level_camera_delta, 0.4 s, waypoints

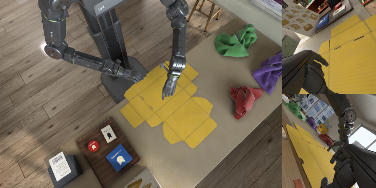R -62 904 467, 49 85 -17, 84 -52 -18, 23, tips 13 15 91, 13 64 92, 5 37 63, -8 34 56, -18 33 50. L 94 897 377, 1 100 0, 40 0 92, 48, tips 12 2 104, 12 -81 104, 5 -37 62, -8 -34 55, -18 -33 50. Base. Camera 944, -5 92 38, 100 6 0

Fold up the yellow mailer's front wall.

R497498523500500497501t500500500i500500500m500500500r500500500l500500500 L500500498500501501499t501500500i500500500m500500500r500500500l500500499 B500500500
